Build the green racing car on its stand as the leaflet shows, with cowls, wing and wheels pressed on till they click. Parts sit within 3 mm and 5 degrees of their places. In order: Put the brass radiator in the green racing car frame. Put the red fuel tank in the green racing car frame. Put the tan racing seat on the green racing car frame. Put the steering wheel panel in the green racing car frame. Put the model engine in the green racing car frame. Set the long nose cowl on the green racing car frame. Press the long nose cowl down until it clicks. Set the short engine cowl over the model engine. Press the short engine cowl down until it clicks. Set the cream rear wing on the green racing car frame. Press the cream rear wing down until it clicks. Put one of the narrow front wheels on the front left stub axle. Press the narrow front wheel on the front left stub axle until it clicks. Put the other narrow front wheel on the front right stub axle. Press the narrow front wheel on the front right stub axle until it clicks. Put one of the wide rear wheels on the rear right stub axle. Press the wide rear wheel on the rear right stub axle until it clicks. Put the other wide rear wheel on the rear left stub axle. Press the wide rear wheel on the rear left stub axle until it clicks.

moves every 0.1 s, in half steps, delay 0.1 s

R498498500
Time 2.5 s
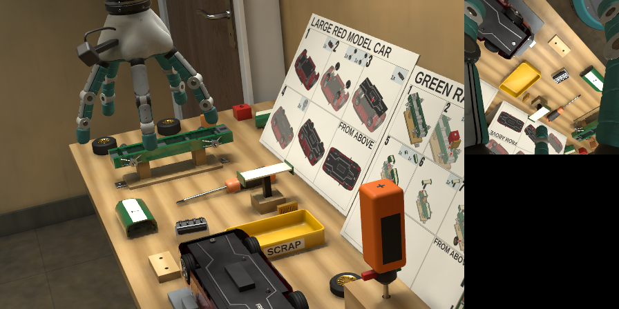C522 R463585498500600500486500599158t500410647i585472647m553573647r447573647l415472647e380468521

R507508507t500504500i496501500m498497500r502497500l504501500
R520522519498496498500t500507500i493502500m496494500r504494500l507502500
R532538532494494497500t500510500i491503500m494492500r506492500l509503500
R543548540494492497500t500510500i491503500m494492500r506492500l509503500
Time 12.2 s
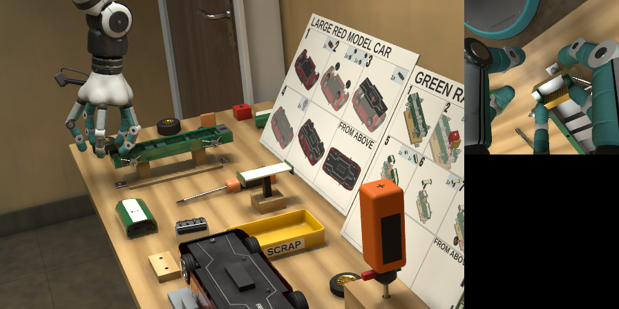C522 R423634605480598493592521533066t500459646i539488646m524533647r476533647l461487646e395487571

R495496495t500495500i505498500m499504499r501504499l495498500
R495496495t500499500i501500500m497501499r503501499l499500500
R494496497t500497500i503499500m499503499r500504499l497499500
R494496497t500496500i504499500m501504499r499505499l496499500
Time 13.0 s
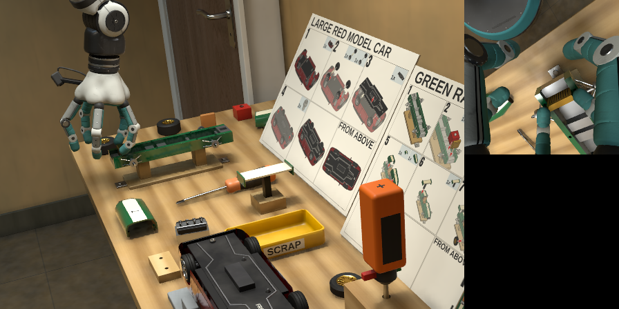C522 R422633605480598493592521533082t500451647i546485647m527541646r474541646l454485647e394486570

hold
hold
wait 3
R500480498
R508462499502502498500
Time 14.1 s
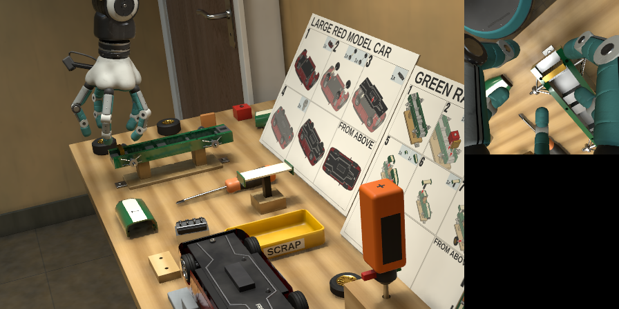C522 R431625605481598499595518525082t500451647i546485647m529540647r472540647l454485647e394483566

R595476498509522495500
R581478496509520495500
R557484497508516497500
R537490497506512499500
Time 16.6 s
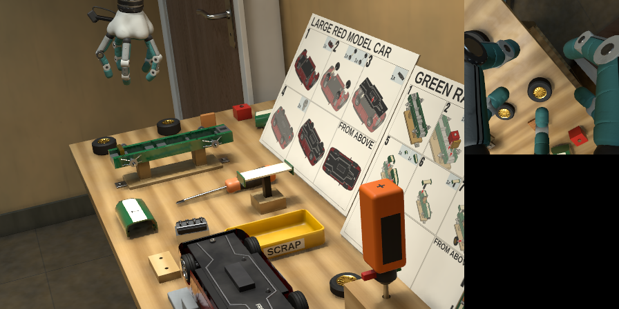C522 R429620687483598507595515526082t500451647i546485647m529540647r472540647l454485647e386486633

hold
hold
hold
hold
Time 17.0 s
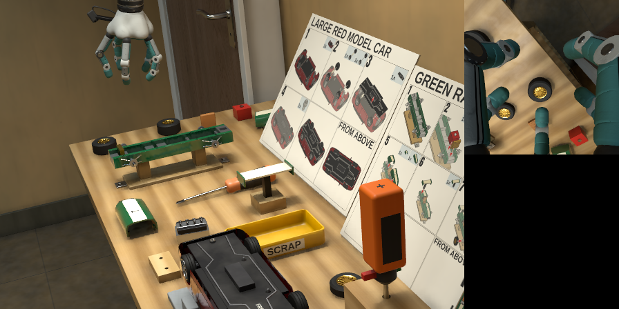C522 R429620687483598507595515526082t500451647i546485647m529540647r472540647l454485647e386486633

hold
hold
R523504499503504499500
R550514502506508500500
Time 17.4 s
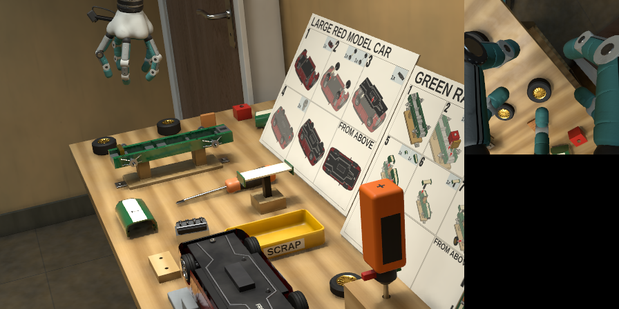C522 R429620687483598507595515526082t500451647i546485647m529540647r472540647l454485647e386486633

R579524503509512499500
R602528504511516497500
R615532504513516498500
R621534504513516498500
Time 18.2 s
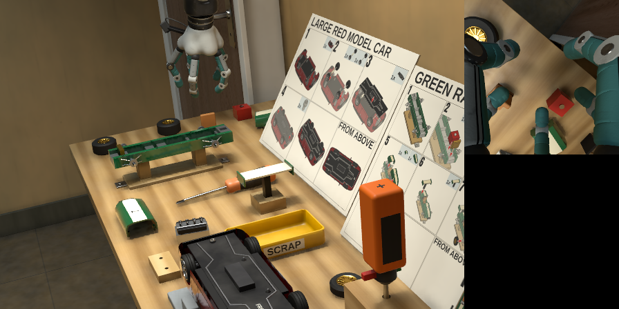C522 R472633690487596524599511508082t500451647i546485647m529540647r472540647l454485647e409511633

R575520503511512499500
R548512501507508498500
R523504499505504497500
hold
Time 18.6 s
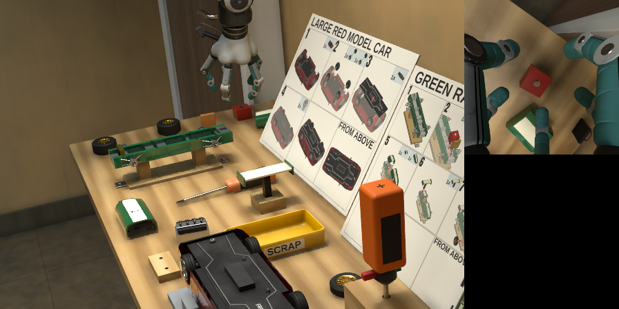C522 R489638692489594532599511500082t500451647i546485647m529540647r472540647l454485647e417527631

hold
hold
R495504515
R493510529
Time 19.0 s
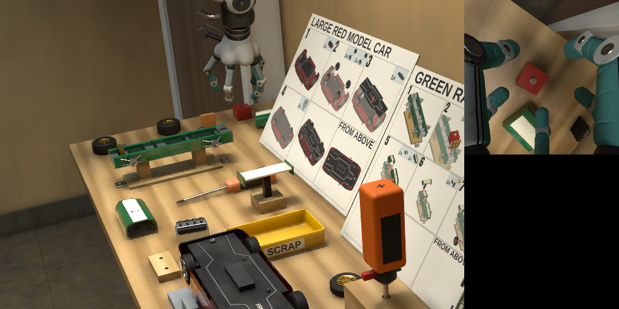C522 R490638692490594533599511499082t500451647i546485647m529540647r472540647l454485647e418527631

R493520529
R494526517
R498526508
R498524499t500502500i498501500m499498500r501498500l502500500
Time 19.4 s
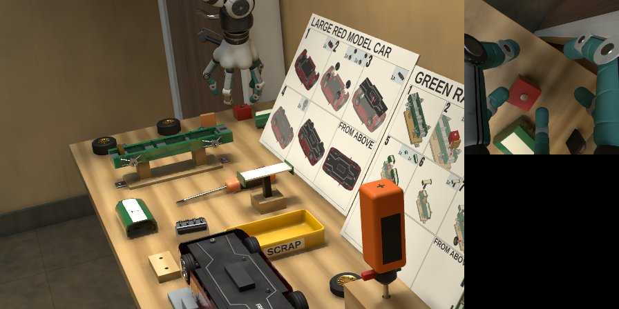C522 R489643698490594533599511500082t500451647i546485647m529540647r472540647l454485647e417533634

R499514496t500503499i496501499m498497499r502496499l504501499
R500506494m498497499
R501500492t500503500i498501500m499498500r501498500l502501500
R501500492t500501500i499500500m499498500r501499500l501501500
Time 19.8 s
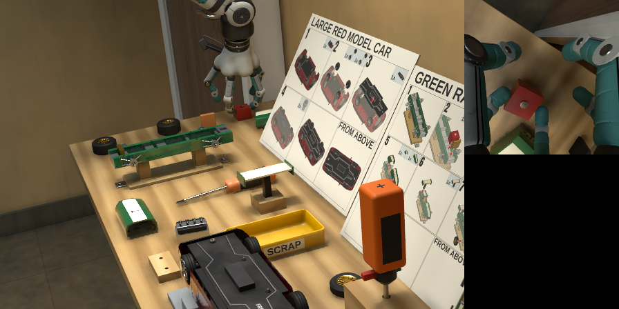C522 R489646698490594533599511499076t500454646i543486646m527538646r473537646l457486646e418536634

R500498494t500502500i498501500m498498500r502498500l502501500
R500498494t500502500i498501500m499498500r501498500l502501500
R499498496t500500501i500500501m500499500r500499500l500500501
Rt500501500i498501500m499498500r501498500l502501500
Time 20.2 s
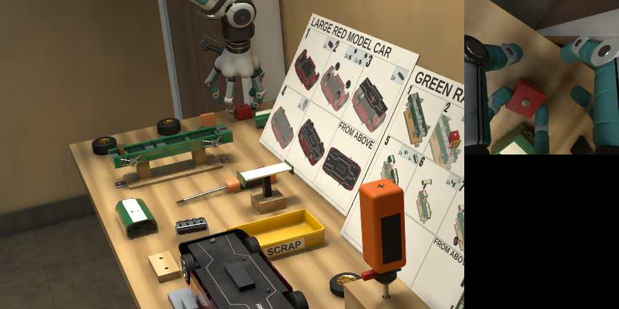C522 R490647696490594533599511499072t500456646i542487646m526536646r474536646l458487646e418536634

hold
Rt500503499i497501499m498497499r502497499l504501499
Rm498498500r502497500
Ri498500500
hold
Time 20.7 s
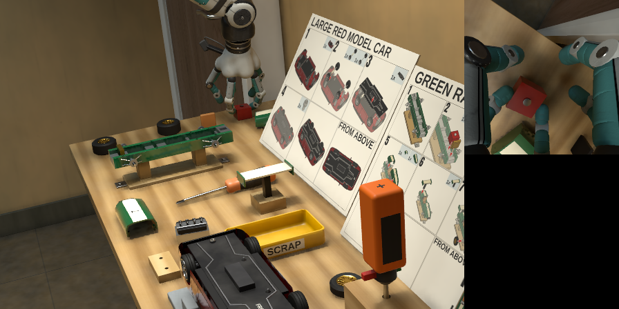C522 R490647696490594533599511499067t500458646i540488646m524533646r476534646l460486646e418536634

hold
R496476494500498500500
R493452489498494499500
R482442471497482497500
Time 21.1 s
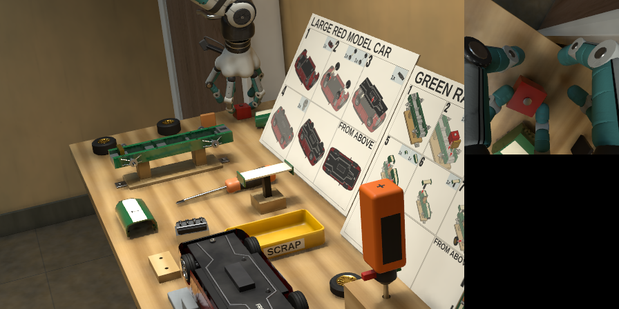C522 R489645696490594533599511500065t500459646i538487646m523532646r477534646l461486646e418534634

R468444450496468494500
R455442431494456494500
R445442417493448496500
R438454406494446498500
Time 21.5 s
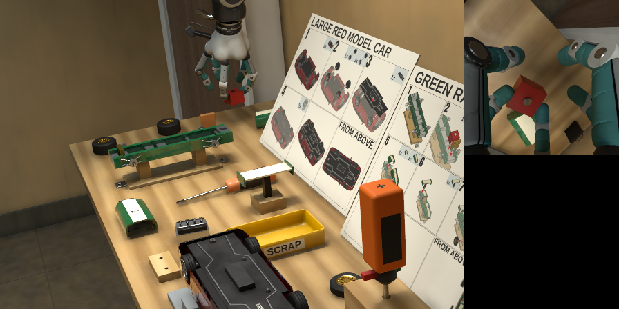C522 R483633687487595527597507521065t500459646i538487646m523532646r477534646l461486646e414518630

R435468401496450501500
R434478399496452501500
R433484396497454503500
R433486396499456504500
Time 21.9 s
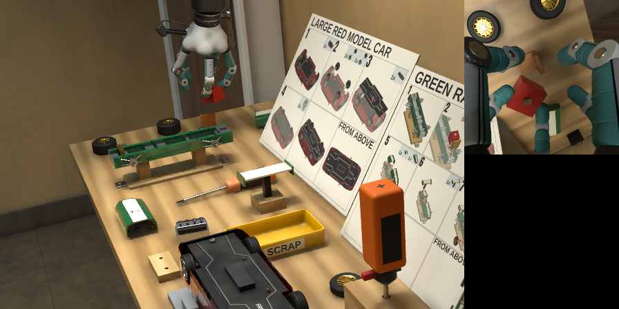C522 R469626666480596518583506556065t500459646i538487646m523532646r477534646l461486646e409502622

R433488396497456503500
R433488396497454503500
R433488396497454503500
R433488396497456503500
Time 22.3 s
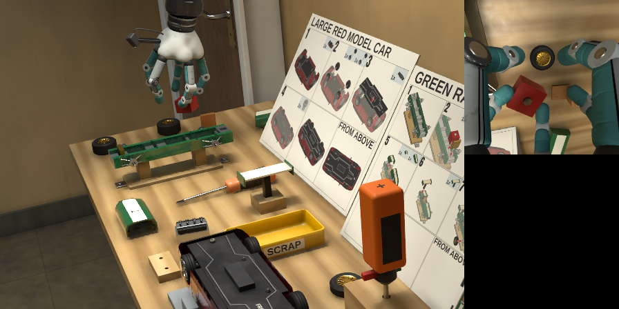C522 R455623643474596510559508580065t500459646i538487646m523532646r477533646l461486646e403491614

R432488398497456503500
R434488400499456504500
R438492406499456504500
R450504423498454506500
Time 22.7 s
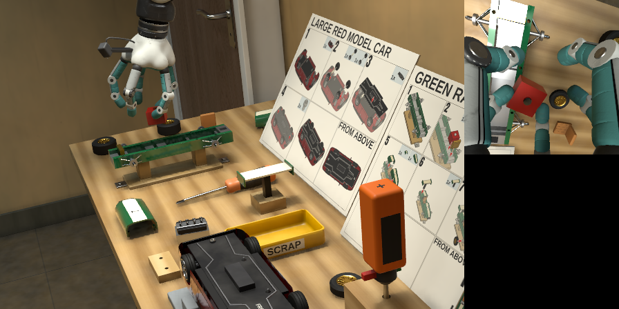C522 R440621621471596500530509595065t500459646i538487646m523532646r477534646l461486646e395482606

R462518443499454510500
R477530467499468508500
R490532486499484504500
R496520494
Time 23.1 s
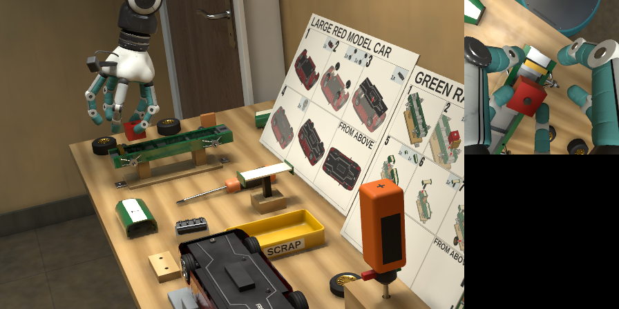C522 R432624608468594491500510600065t500459646i538487646m523532646r477533646l461486646e395482603

R497504497500498500500
hold
hold
R500500500
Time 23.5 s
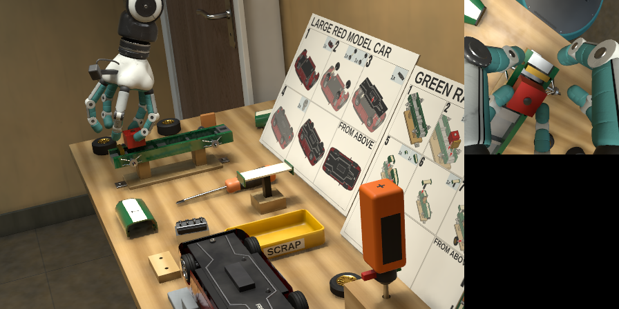C522 R431627608467594489497510599065t500459646i538487646m523532646r477533646l461486646e397483603

R502506501499502502500
R501514503
R502516501499502502500
R500516500
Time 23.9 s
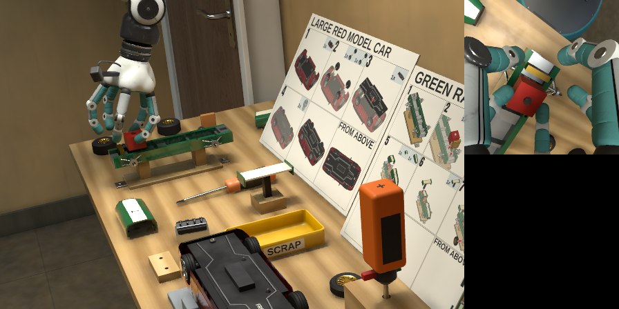C522 R432629608466594489498511599065t500459646i538487646m523532646r477533646l461486646e398484604

R497516497
R499514497
hold
hold
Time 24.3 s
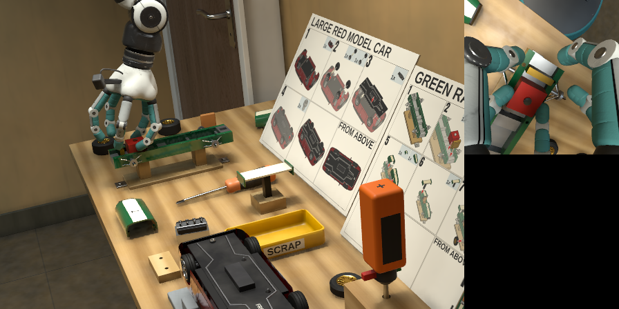C522 R432632608466593489498511599065t500459646i538487646m523532646r477534646l461486646e401487604

R498498499
hold
hold
hold
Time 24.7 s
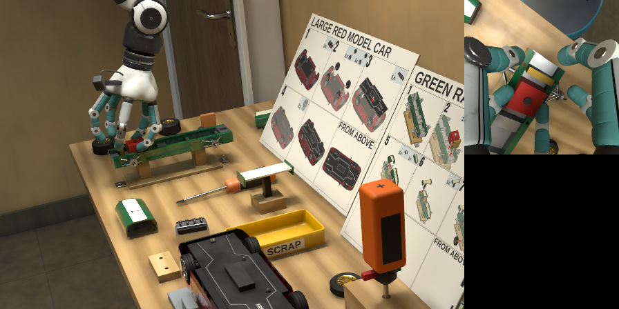C522 R432633608466593489498511599065t500459646i538487646m523532646r477534646l461486646e401487605

R497498497r499499499
R495496496t500499501i502500500m501502500r498500500l499501500
R493496496t500496500i505499500m503504500r496503500l496500500
R492496498t500497500i503499500r498502500l497500500
R494496498t500495500i505498500m504505500r496504500l495499500
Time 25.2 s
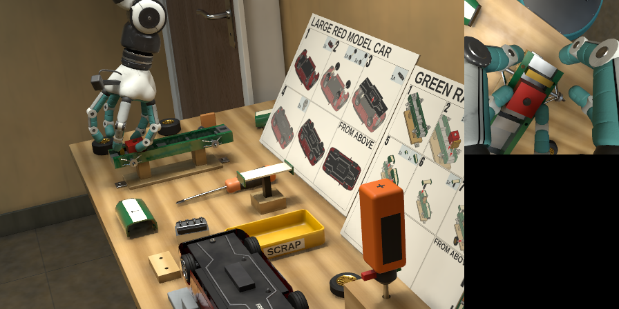C522 R431632608466593489498511599071t500456646i541487646m525535646r475535646l459486646e401487604

R495496496t500495500i505498500m503504500r497504500l495499500
R497496497
hold
hold
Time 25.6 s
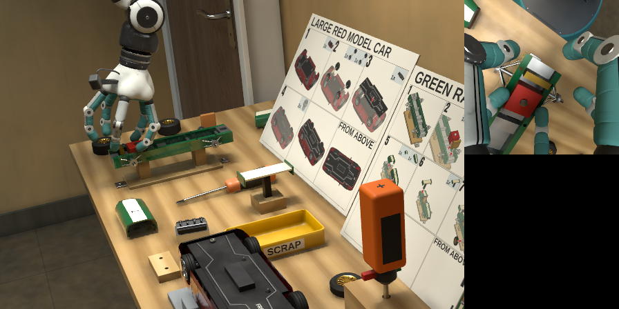C522 R430632608466593489498511599081t500451646i546485646m528539646r472539646l454485646e400486604

hold
R500480500
R503464505501498498500t500501500i499500500m500499500r501499500l501500500
R516470522498494493500i498501500m499498500r502498500l502501500
R529488541495492490500t500502500i497501500m498497500r502497500l503501500
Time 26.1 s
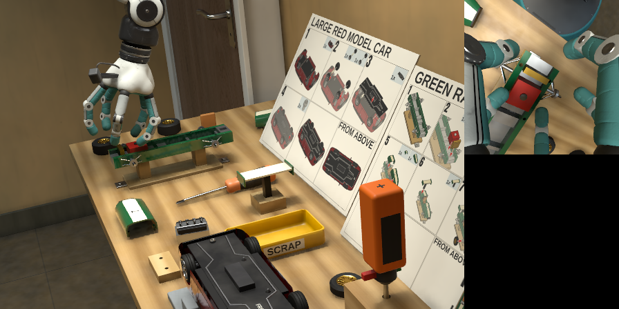C522 R431628608466594489498511599081t500451646i546485646m528539646r472539646l453485646e397484604

R545502561492488487500t500499500i500500501m500500501r500499500l500500501
R557508576489484482500t500502500i497501500m498498500r502498500l503501500
R564510586490484480500t500501500i501500500m501501500r499501500l500500501
R566512589489486482500
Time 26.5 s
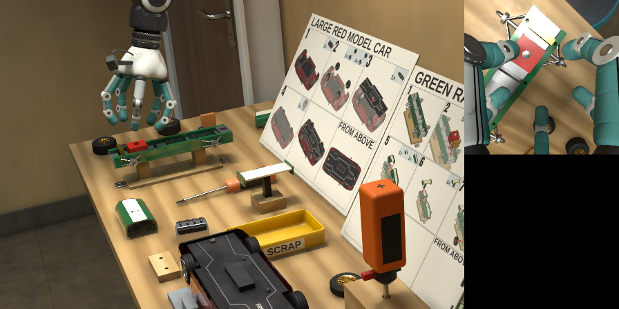C522 R441627621477595481490517598078t500452646i545485647m527537647r473537646l455486647e398486613

R568512589489486484500i501500500l499499500
R568512589490484484500m500501500
R568512589489484482500
R564510586487484481500
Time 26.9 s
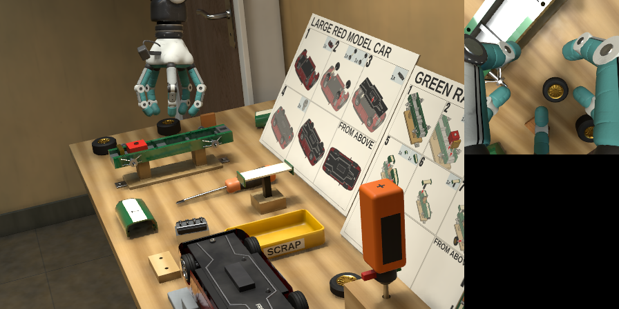C522 R457630641492595471482527594078t500453646i545486646m528538647r472538646l455485647e401495626

R559510578489484484500
R550508567490486484500
R537506548492490487500
R524502529494494492500
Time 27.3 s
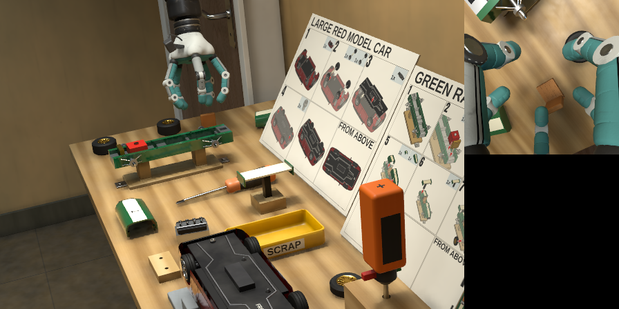C522 R470633659507592462475539589078t500453646i545486646m528538647r472538646l455485647e404507638

R511500512
R502498501501498498500
hold
R499498497
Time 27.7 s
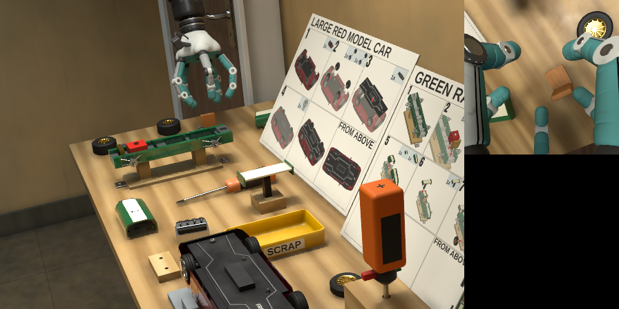C522 R474633663512591460474542587078t500453646i545486646m528538647r472538646l455485647e404511640

R499500497
R499510497500506500500
R499522497500510500500
R499530497500508500500
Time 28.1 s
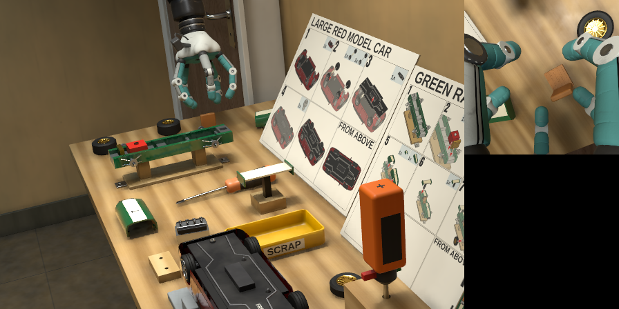C522 R474634663511591459476542587078t500453646i545486646m528538647r472538646l455485647e404512641

R499532497
R499530497
R499524497t500501500i499500500m499499500r501499500l502501500
R498514499i498501500m499498500r501498500
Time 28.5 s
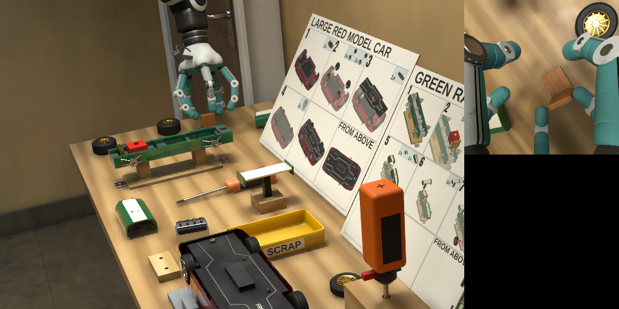C522 R474642663510591459479542588078t500453646i545486646m528538647r472538646l455485647e406517642

R497504501t500502500i497501499m498497499r502497499l503501499
R497502503i498501500m499498500r501498500l502501500
Rt500504500i496501500m497496500r503497500l504502500
R497500501t500504501r502497501
